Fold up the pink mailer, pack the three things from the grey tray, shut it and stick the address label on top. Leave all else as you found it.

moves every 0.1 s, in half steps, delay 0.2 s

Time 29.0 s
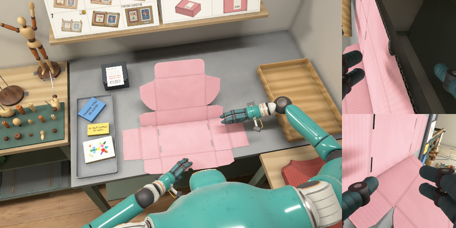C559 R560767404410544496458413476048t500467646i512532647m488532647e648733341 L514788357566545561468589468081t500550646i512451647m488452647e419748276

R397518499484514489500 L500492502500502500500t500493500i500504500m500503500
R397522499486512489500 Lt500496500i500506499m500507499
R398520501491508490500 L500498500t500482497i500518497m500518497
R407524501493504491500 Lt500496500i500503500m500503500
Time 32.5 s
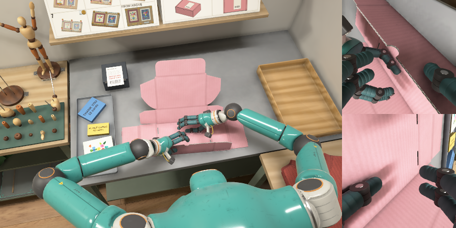C559 R517780403419558501442419499043t500471644i512532647m488532647e623736357 L510767379563567539443574463057t500537646i512462647m488463647e411710318

L472524534497502508500t500501500e509480518
L482514521499502506500t500504500
Rt500470501 L487512516t500507501
Lt500510502
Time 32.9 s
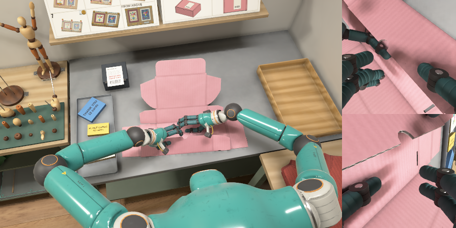C559 R517780403419558501442419499044t500471644i512532647m488532647e623736357 L504771387559574534438568461050t500530644i512462647m488463647e413701325

Lt500512502
Rt500469501 L497504508502500500500t500514502
L504498499504500499500t500515502
L515492484507498495500t500515501
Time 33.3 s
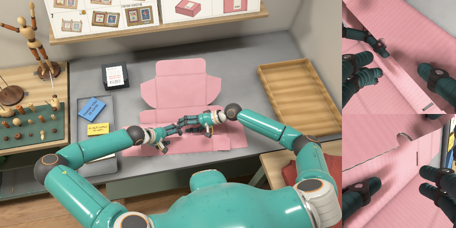C559 R517780403419558501442419498044t500471644i512532647m488532647e623736357 L503771387558574534437567461051t500531644i512462647m488463647e414701326

Rt500469500 L528486464508498491500t500514501
L535484449509498485500t500509500
L534488441511496482500t500504500
Rt500469500 L518496440508494477500t500499500
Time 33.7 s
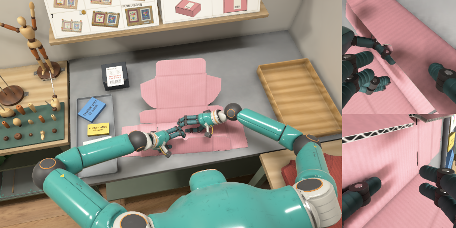C559 R517780403419558501442419499044t500470644i512532647m488532647e623736357 L508768382561570538441571463066t500546646i512462647m488463647e412703323

L495504446500494474500t500495500
L476508462492496474500t500492500
L465508478483498479500
L462508488479498480500t500496500
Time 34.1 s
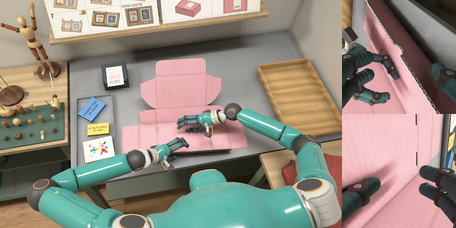C559 R517780403419558501442419499045t500469644i512532647m488532647e623736357 L510767370570558542455581463065t500545646i512462647m488463647e407713311

L464506494481496483500t500498500
L472504499486496488500
Rt500469501 L473502504489496490500
L473502502489498492500
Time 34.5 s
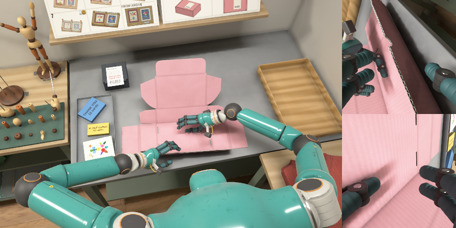C559 R517779403419558501442419499045t500469644i512532647m488532647e623736357 L502768367577552537468582452060t500540646i512462647m488463647e404700311

L476504500487498492500
Rt500470501 L478504498487498492500
L478504498489500492500
L478502498489500492500
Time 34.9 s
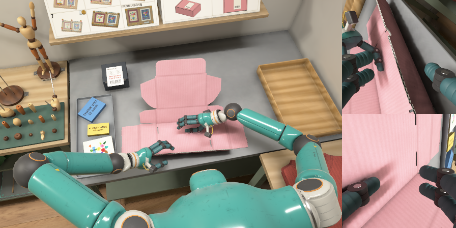C559 R517779403418558501442418499045t500469644i512532647m488532647e623736357 L497768367580549535475580445060t500539646i512462647m488463647e408685319

L480502499489498492500
L488502500
hold
L500502502498500500500
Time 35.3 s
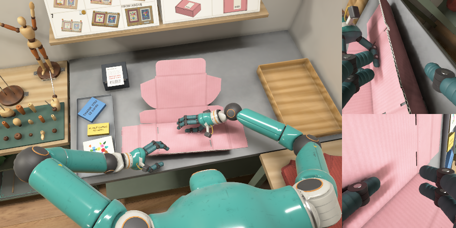C559 R517779403419558501442419499045t500469644i512532647m488532647e623736357 L492768366582547532480577439060t500539646i512462647m488463647e410680322

hold
Rt500471501
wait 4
R508536489 L498496512492500499500t500505500i500494500m500494500e505492507
R508538489 L494492523483498495500t500514500i500485500m500485500e512486514
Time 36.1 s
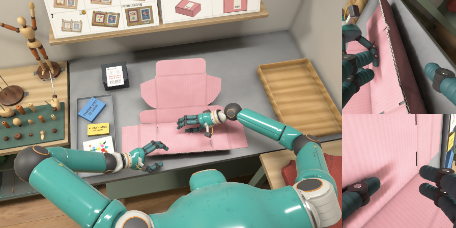C559 R517779403419558501442419499045t500469644i512532647m488532647e623736357 L492769366582547532480576439060t500539646i512462647m488463647e410680322

R508538489 L483500528471494491500t500514500m500486500e519488521
L473514526460492487500e520498526
L468524523454490486500e518512525
L466526521452490486500e514522523
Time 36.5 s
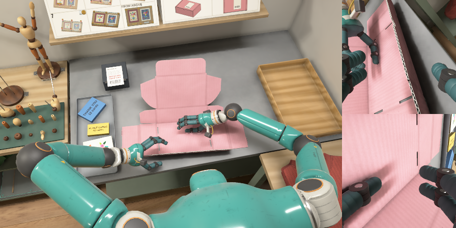C559 R517780403419558501442419498044t500471644i512532647m488532647e623736357 L490767369584547528485569429082t500550646i512451647m488451647e412678325

Rt500468501 L464526520452490486500e513528518
L462528520450490486500e512538514
Rt500467501 L464526520450490486500e511546510
L466526523452490486500e509552510
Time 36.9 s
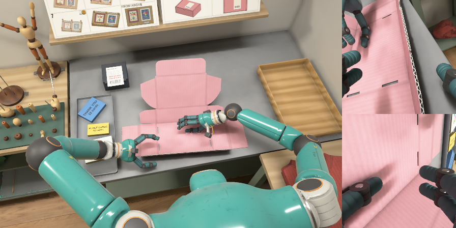C559 R517780403419558501442419499043t500472644i512532647m488532647e624736357 L483773373587545517496542409089t500554646i512448647m488448647e416682330

Rt500467501 L470524534460490487500e514554512
Rt500466501 L478518549469492491500e520552515
L490504571483496495500e526548516
L505498582
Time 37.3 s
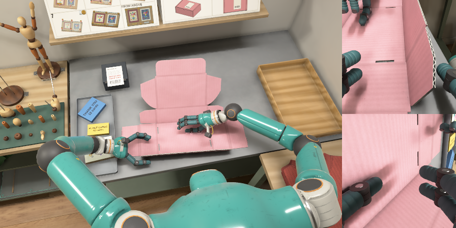C559 R517780403419558501442419499043t500472644i512532647m488532647e623736357 L476778378592539508506508400089t500554646i512448647m488448647e418693333

Rt500465500 L528492576
L555492560500500500500t500498500
L576498533500506500500t500497500
Rt500465500 L588506508500512500500
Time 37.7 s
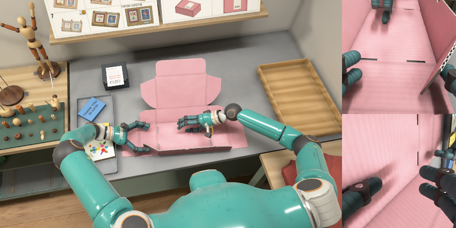C559 R517780403419558501442419499043t500472644i512532647m488532647e623736357 L477777393592538506507500400091t500556646i512448647m488448647e426701338

Rt500465500 L587516488500522500500t500497500
L579520479500528500500
Rt500464500 L557520477500524500500
L534514481500514500500
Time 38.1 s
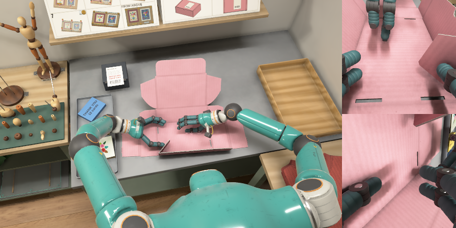C559 R517780403419558501442419499043t500471644i512532647m488532647e623736357 L494778396593537497497500400088t500553646i512448647m488448647e436704345

L502504498500500500500t500501500
L477494516500488500500
L447486526500476500500
Rt500463500 L425484524500466500500t500501500
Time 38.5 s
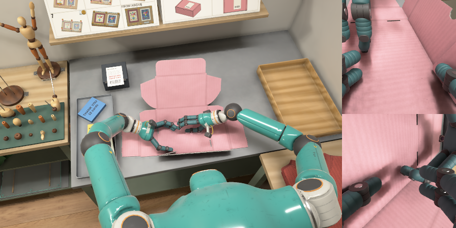C559 R517780403419558501442419499043t500471644i512532647m488532647e623736357 L502780392592538487486500401087t500552646i512448647m488448647e442707347

L411490514500460502500t500502500e427466462
L406502505499462504500t500501500e432470458
L405506511498472510500
L410510518496484513500
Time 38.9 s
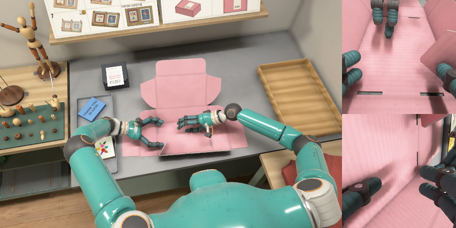C559 R517780403419558501442419499044t500471644i512532647m488532647e623736357 L487778396592538508509500400088t500553646i512448647m488448647e429701341

Rt500463499 L417504539498494514500
L429504551498498512500
L453504549
L471504538
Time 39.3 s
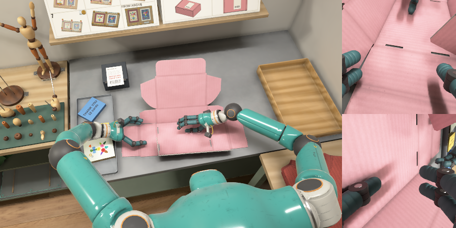C559 R517780403419558501442419498044t500470644i512532647m488532647e623736357 L467779400586546521523500403089t500554646i512448647m488448647e423699336

L488502522
hold
hold
hold
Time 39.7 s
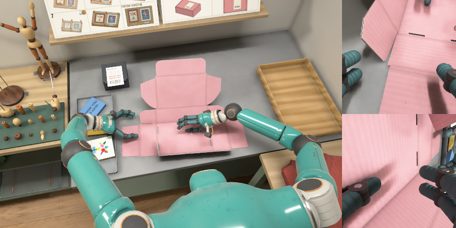C559 R517780403419558501442419499044t500470644i512532647m488532647e623736357 L460779408585548520523500403089t500554646i512448647m488448647e429706339

L502500500t500504500i500495500m500496500
L506498499t500513500i500487500m500487500
L520498503500500498500t500518500i500484500m500485500
L534498506501500494500i500485500m500485500
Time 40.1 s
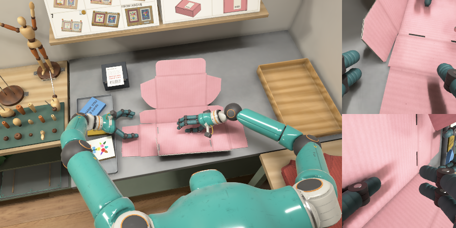C559 R517780403419558501442419499044t500470644i512532647m488532647e623736357 L460778408585548521523500403094t500556646i512445647m488445647e429706339

L546498493502504488500t500508499
L547498473503510484500t500503500
L531498446502516486500m500499500
L518494430499520492500i500501500
